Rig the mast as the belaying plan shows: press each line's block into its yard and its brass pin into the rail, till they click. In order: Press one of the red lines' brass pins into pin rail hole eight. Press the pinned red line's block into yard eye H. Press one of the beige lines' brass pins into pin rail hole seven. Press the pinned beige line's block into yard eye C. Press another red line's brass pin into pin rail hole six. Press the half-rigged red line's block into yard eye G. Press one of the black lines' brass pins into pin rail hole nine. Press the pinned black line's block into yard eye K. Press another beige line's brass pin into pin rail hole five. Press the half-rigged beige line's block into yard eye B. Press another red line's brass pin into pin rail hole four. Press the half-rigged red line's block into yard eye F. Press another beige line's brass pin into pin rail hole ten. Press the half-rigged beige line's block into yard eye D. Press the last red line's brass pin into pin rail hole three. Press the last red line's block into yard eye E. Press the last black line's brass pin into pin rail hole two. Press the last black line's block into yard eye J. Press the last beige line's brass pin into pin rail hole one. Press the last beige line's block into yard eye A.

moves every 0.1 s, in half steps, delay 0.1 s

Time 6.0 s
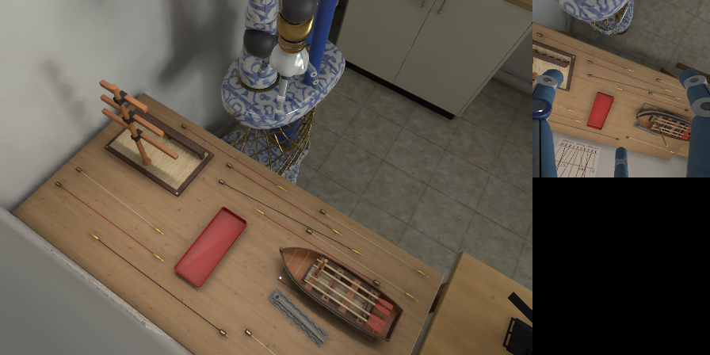C562 R521679408500600500573500432142t500418647i571541647m429541647e509634486

hold
R500494500
R500480500e500482500
R500464500e500464500
R500452500e500454500
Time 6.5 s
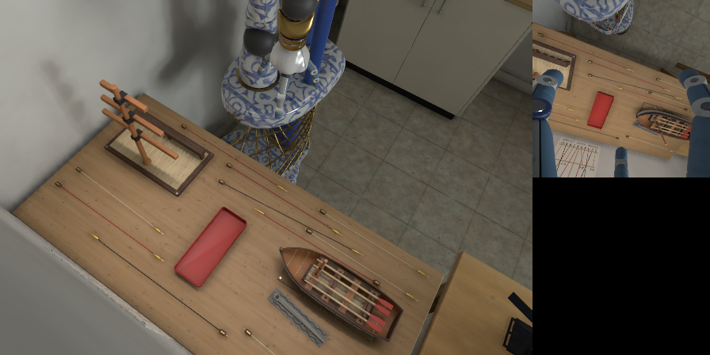C562 R521675408500600500573500432142t500418647i571541647m429541647e509631486

R500446500e500456498
R500452500e500458498
R500460500e500458500
R498470500e500456504
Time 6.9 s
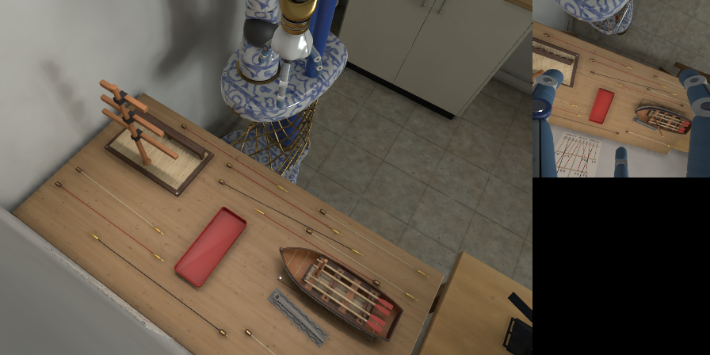C562 R521666408500600500573500432142t500418647i571541647m429541647e509624486

R500484500e500470504
hold
hold
hold
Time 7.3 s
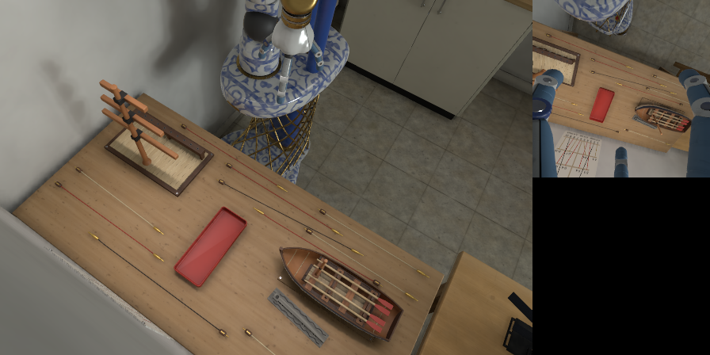C562 R521663408500600500573500432142t500418647i571541647m429541647e509618486

hold
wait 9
R502506498500506500500t500503500i498499500m502499500
R506514494500512498500t500508500i493496500m507496500
R511526487498522496500t500512500i490494500m510494500
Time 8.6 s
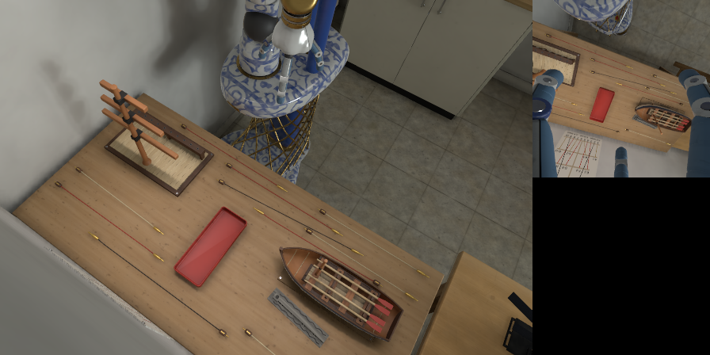C562 R522664408500600500571500430142t500420647i569540647m431540647e509618486

R515538481498532494500t500510500i491495500m509495500
R520548475498542494500t500508500i491495500m509495500
R522556470497548492500t500506500i491495500m509495500
R524558470497550492500t500505500i491495500m509495500
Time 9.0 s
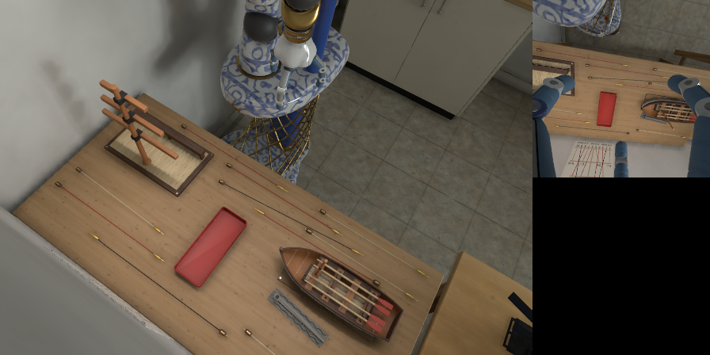C562 R525673403503600498551497414116t500433647i557533647m443533647e508619483

R524558472497550492500t500506500i491495500m509495500
R524558472497550490500t500507500i491495500m509495500
R524558470497550490500t500508500i491494500m509495500
R524560470499550490500t500508500i490494499m510494499
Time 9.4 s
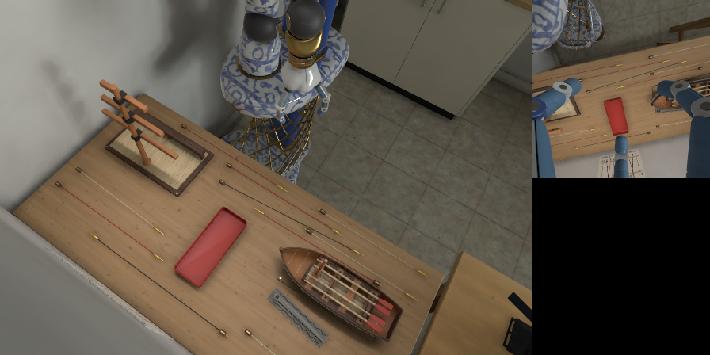C562 R530684398507600495521494402097t500440647i547527647m453527647e508619480

R526560470501550490500t500508500i490494495m510494495
R524558470501550488500t500508499i489494490m510494490
R524558470501550488500t500508499i489494487m511494487
R524558472501550488500t500510495i490495491m510494491
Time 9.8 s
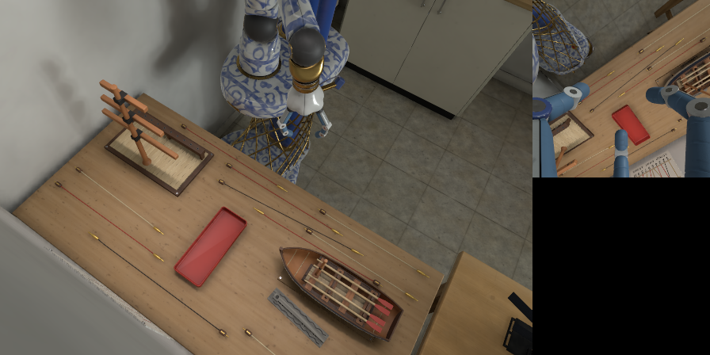C562 R536698391513599492480495402066t500452646i532518640m468519640e508621472

R524560470501550488500t500511490i491495495m510494495
R526558470503550488500t500513488i491495499m509495499
R524560470503550488500t500512491i495497499m505497499
R524560470503550488500t500509496i495497500m505497500
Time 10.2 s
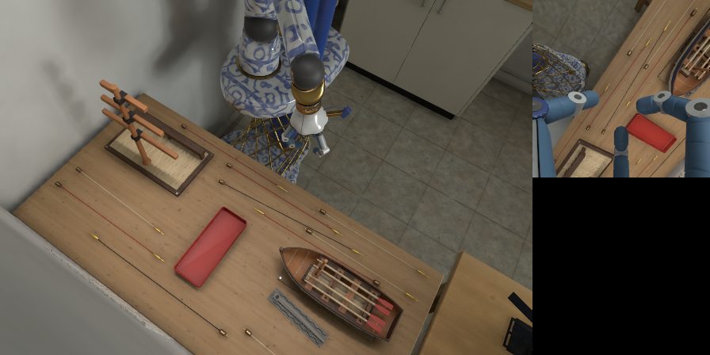C562 R542711384518598489445501416038t500467635i521512633m479512633e508624464

R524558472505548488500t500506499
R524558472505548486500t500504500i497498500
R526560470505550486500t500504500
R524558470507548486500t500506500
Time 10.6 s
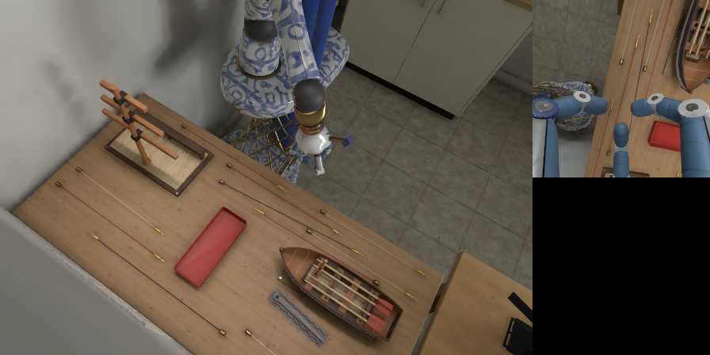C562 R547724378522596486420510441027t500475633i517510633m483510633e510628455

R524558470507548486500t500504498i496498498m504498498
R524560470507548484500t500502500i500499500m501500500
R526560470507548484500t500501500i501500500
R524558470509548483500
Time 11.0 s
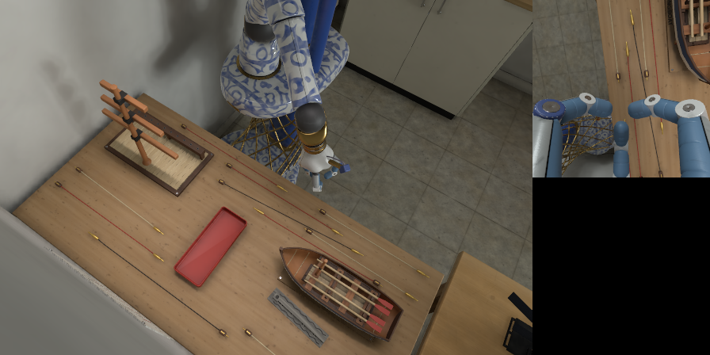C562 R553736372527595483406522473021t500480632i515509632m485509632e513634446

R526558470509548483500t500501500m499500500
R524560470509546483500
R524558472511546483500
R524560470513546483500
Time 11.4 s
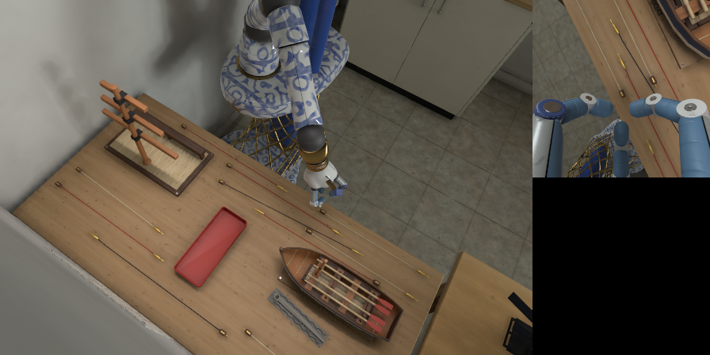C562 R558749365532593480406534508022t500481633i517509632m484509632e517642437

R526558470511546483500
R522552474509540483500
R519542479509534485500
R513532485507524489500
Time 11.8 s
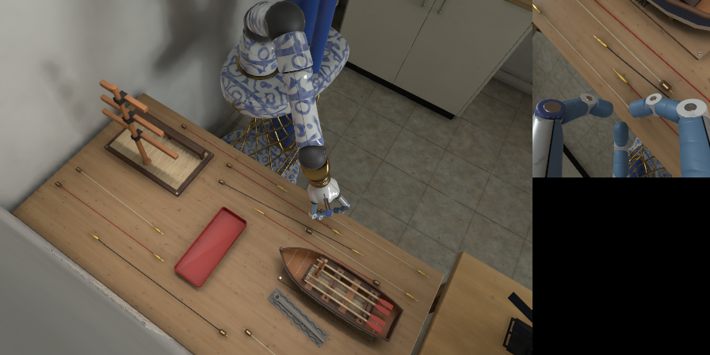C562 R563761360536591477418542539022t500481633i517509632m484509632e520651430

R509520491504516494500
R504508496
R500502498500502498500
hold
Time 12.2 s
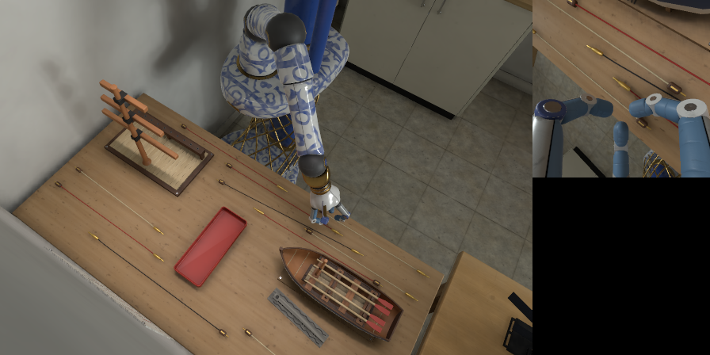C562 R565765358537590476424544549022t500481633i517509632m484509632e520653428

hold
hold
hold
R506512498
R510530495500502500500
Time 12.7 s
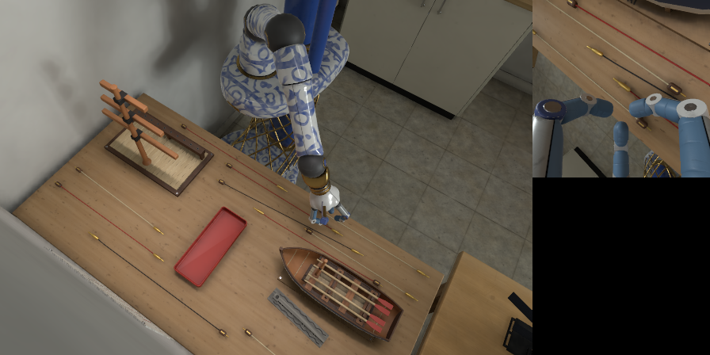C562 R565765358537590476425544549022t500481633i517509632m484509632e520654428

R517550491
R521564489498502500500
R523564484
R521552487
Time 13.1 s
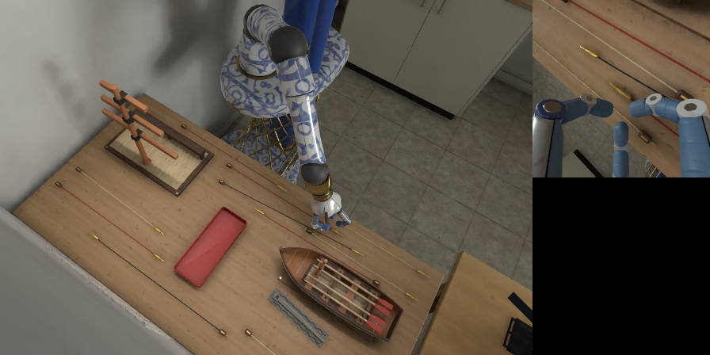C562 R569776355537590475425544549022t500481633i517509632m484509632e523663423

R515538491
R510528495
R504516498
R502508500
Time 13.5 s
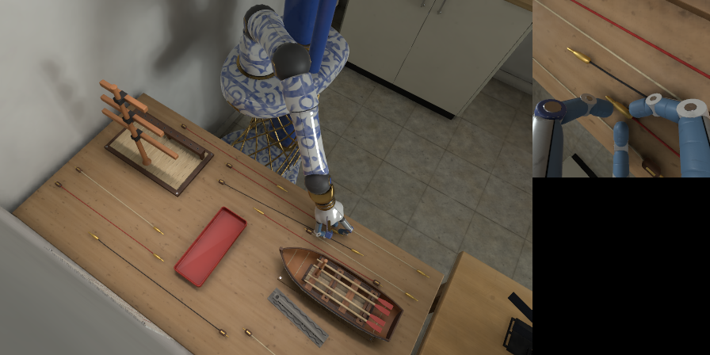C562 R572784353537590475425544549022t500481633i517509632m484509632e525669420

R500504500
Ri500501501
Rm499501501
hold
Rt500503500i498500501m502500501
R500506500t500505500i496499501m504499501
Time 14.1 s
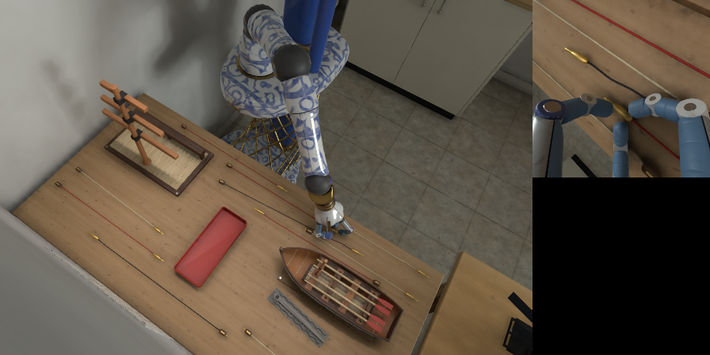C562 R572784353537590475425544549021t500482633i516509632m484509632e525669420

R500508500t500505500i496498500
Rt500504500i496498500m504498500
Rt500504500i496499501m504499501
Rt500499500i496499501m504499501
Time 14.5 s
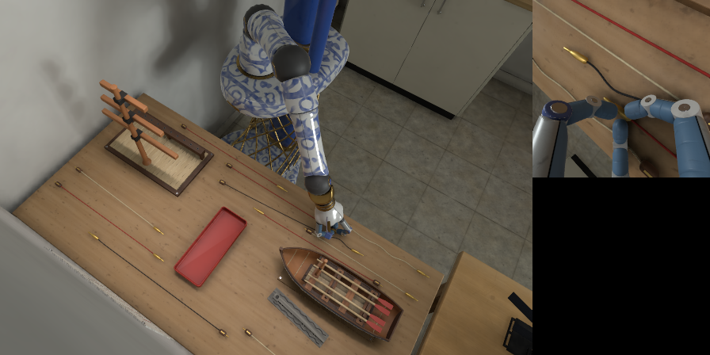C562 R572784353537590475425545549010t500487633i512506632m488506632e525669420

Ri496499500m504499500
Ri500501500m505498500
R502506500t500502499i498500498m503500498
Rt500505498i495499497m505499497
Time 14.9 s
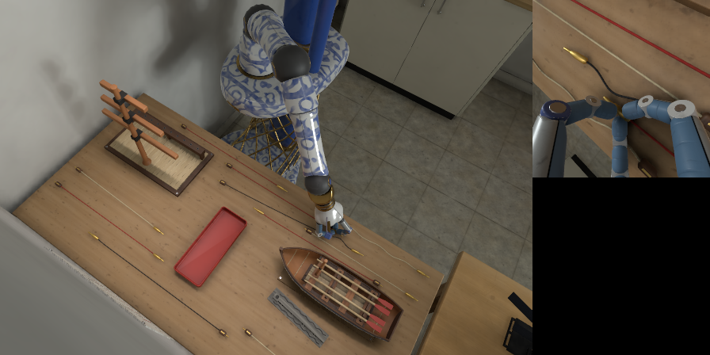C562 R572784354537590475425545549008t500486632i511504632m491503633e525669420

Ri493498497m505499496
Rt500504498
hold
R500502500
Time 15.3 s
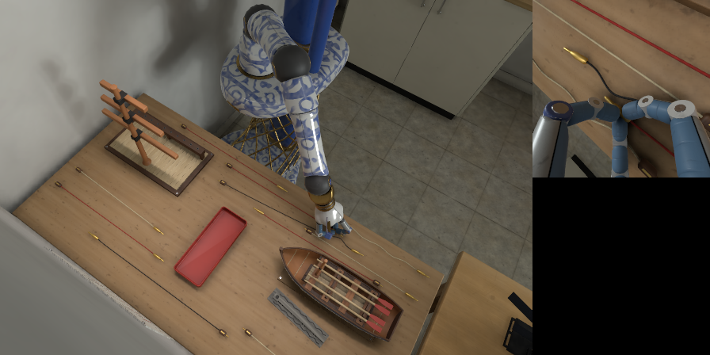C562 R572784353537590475425545549005t500490630i510504632m490503632e525669420

R502498500
R502490500
R500480500m506499496
R500468500
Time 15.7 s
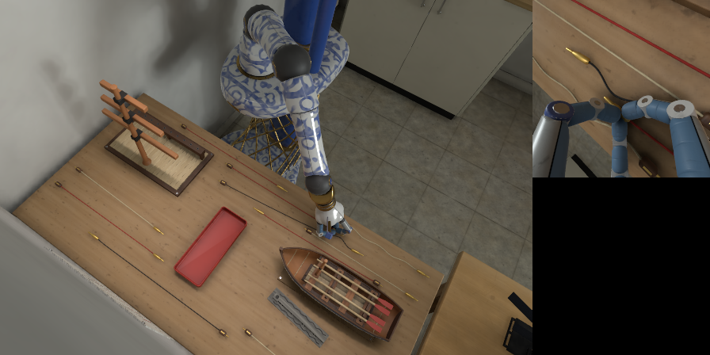C562 R572782353537589475425545549005t500490630i510504632m490503632e525668421

R500462500t500501500
R500466500
R500474500
R500484500i494498496
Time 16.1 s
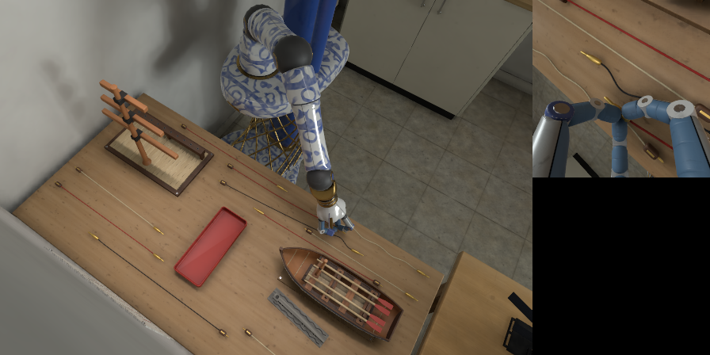C562 R572776353537589475425545549005t500491630i510504633m490504632e526663423

hold
hold
hold
R494490504498496502500t500501500i493498495m507498495
R487476509494490506500
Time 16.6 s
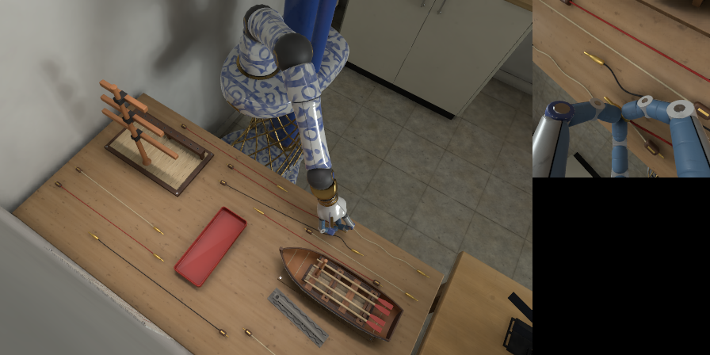C562 R572774354537590475425544548005t500491630i510504632m490504632e526662424

R477456516489482511500
R467440522485474513500
R458424529481466517500
R452412533477460522500
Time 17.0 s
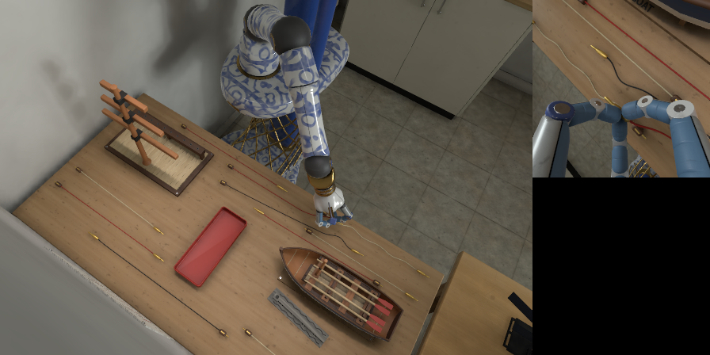C562 R565762358533590471414541529004t500491630i510504632m490504632e522650431

R450408535477460522500
R448406534480460523500
R448406534480458525500e469436572
R450406533480458525500
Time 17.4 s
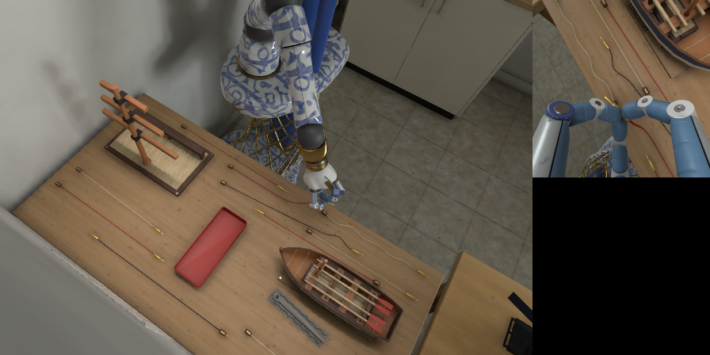C562 R554743365528590465404528496004t500491630i510504632m490504632e515635446

R448406534480458525500
R448408534482458527500
R448406536482458529500
R448406536484460529500
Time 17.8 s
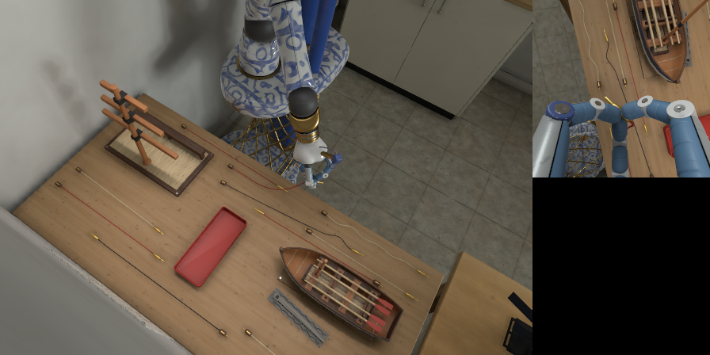C562 R543723371522589459407507464004t500491630i510504632m490504632e510624463

R448406534484460529500
R450406533484460529500
R448406534486460529500
R448406534486460531500
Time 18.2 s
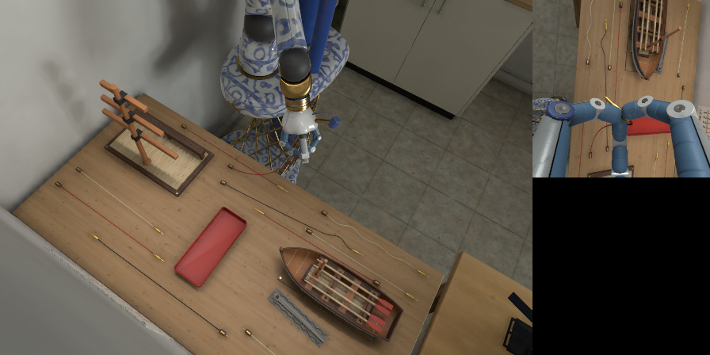C562 R533704379516587454422483440004t500491630i510504632m490504632e508619482

R448406534486460533500
R450406533488460533500
R450406533488460533500
R450408531488460533500
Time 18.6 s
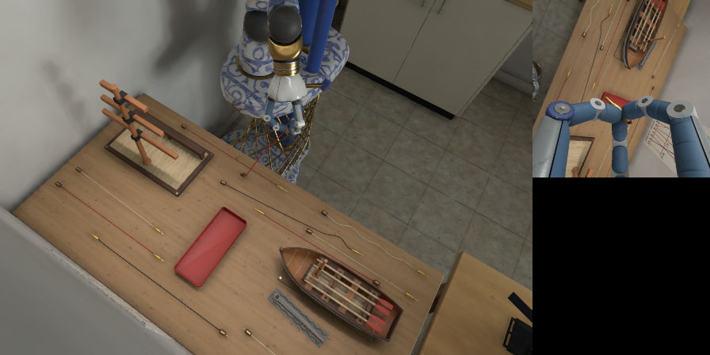C562 R523687385511586450445463425004t500491630i510504632m490504632e509618494

R450416525490462533500
R451430517490464533500
R458454503492466531500
R466476494494472526500
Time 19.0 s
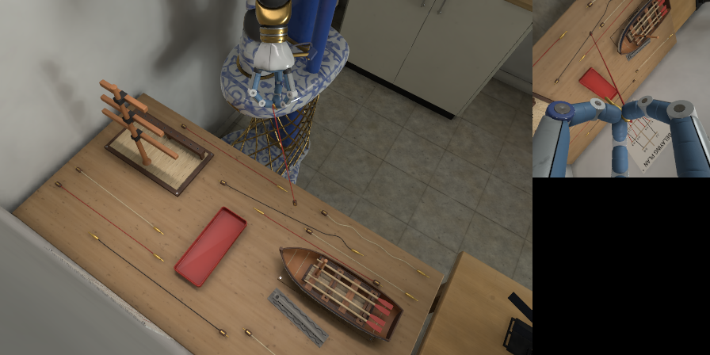C562 R512670389505583445482447417004t500491630i510504632m490504632e510618505

R477496487495482518500
R487506485497488512500
R493506490
hold
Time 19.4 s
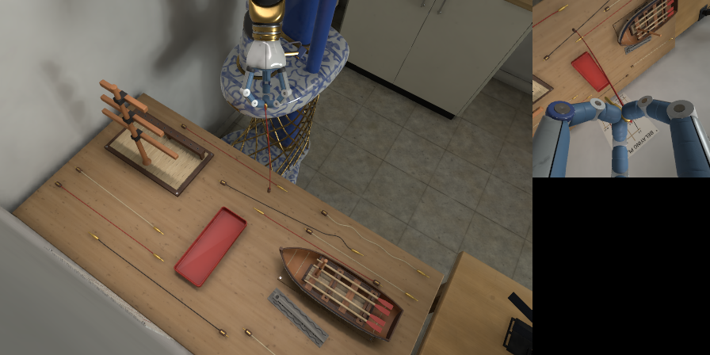C562 R508670387503583444496444417004t500491630i510504632m490504632e509618503

hold
hold
R500500500
Ri492499495m508498495
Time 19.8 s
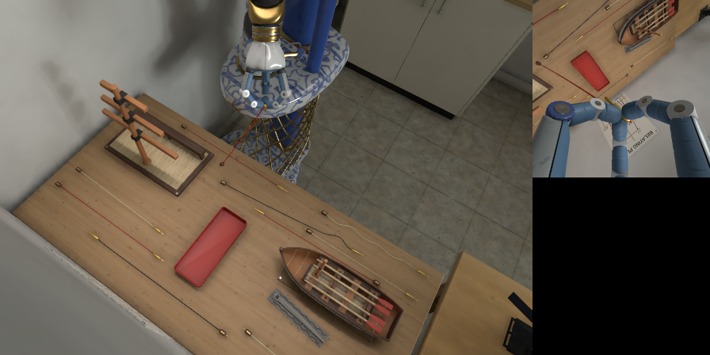C562 R508670387503582444495444418004t500491630i510504632m490504632e509618503

hold
hold
Rt500500501 B496503502
B490507506
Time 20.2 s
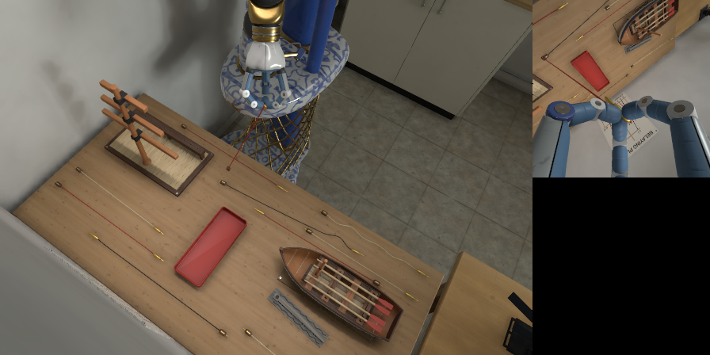C562 R509670387503582444495444418004t500491630i510504632m490504632e510618504

B483513511
B478517514
B472520517
B468522519
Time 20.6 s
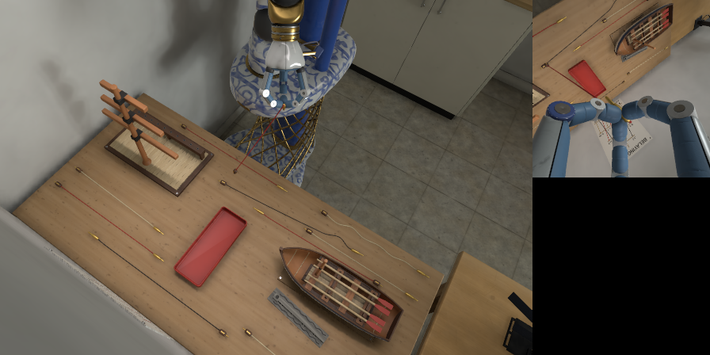C562 R524670388505583444499444417004t500491630i510504632m490504633e521618505

Rm508499495 B466524520
B465526521
B465526522
B466525521
